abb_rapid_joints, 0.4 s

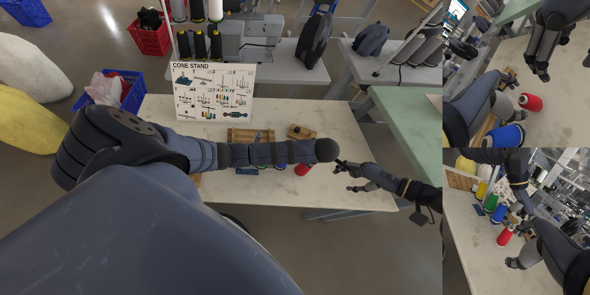R joints 47 39 -57 70 115 -63 -71, 549 -148 159, -9 35 -93, 20 93 32, 60, tips 15 9 125, 24 84 125, 7 84 125, -10 40 66, -21 39 59. L joints 33 1 -48 85 -2 -82 48, 562 -29 133, -1 0 -100, -100 1 1, 60, tips 15 -9 124, 24 -84 126, 6 -84 126, -10 -40 66, -22 -39 59. Torso joints 770. Base. Head 44 60. Camera 98 46 724, 36 35 -87, 70 -72 0
T_ROB_R: MoveAbsJ [47.2,39.1,-56.5,70.2,115.3,-63.5,-71.0], vmax, fine, tool0;
T_ROB_R: g_MoveTo 59.5;
T_ROB_R: Set_thumb [14.9,9.3,124.6];
T_ROB_R: Set_index [24.1,83.7,125.2];
T_ROB_R: Set_middle [6.7,84.0,125.3];
T_ROB_R: Set_ring [-9.8,39.8,65.8];
T_ROB_R: Set_little [-21.4,39.0,59.4];
T_ROB_L: MoveAbsJ [32.8,0.9,-48.2,85.1,-2.1,-81.7,48.1], vmax, fine, tool0;
T_ROB_L: g_MoveTo 60.2;
T_ROB_L: Set_thumb [15.1,-9.1,124.5];
T_ROB_L: Set_index [24.1,-84.2,125.7];
T_ROB_L: Set_middle [6.3,-84.4,125.6];
T_ROB_L: Set_ring [-9.9,-40.2,66.1];
T_ROB_L: Set_little [-21.5,-39.0,59.5];
Set_torso [769.9];
Set_base [0.0,0.0,0.0];
Set_head [44.0,60.1];

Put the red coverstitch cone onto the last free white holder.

T_ROB_R: g_MoveTo 59.8;
T_ROB_R: Set_thumb [14.9,9.6,124.6];
T_ROB_R: Set_index [24.1,83.8,125.2];
T_ROB_R: Set_middle [6.6,84.8,125.2];
T_ROB_R: Set_ring [-9.8,39.7,65.8];
T_ROB_R: Set_little [-20.9,39.0,59.1];
T_ROB_L: MoveAbsJ [31.1,0.9,-48.9,81.3,-3.5,-76.8,49.3], vmax, fine, tool0;
T_ROB_L: g_MoveTo 60.6;
T_ROB_L: Set_thumb [15.2,-9.2,124.5];
T_ROB_L: Set_index [24.1,-84.4,125.8];
T_ROB_L: Set_middle [6.3,-84.8,125.6];
T_ROB_L: Set_ring [-10.0,-40.2,65.9];
T_ROB_L: Set_little [-21.5,-39.1,59.5];
Set_base [0.1,0.1,0.0];
Set_head [43.9,60.0];
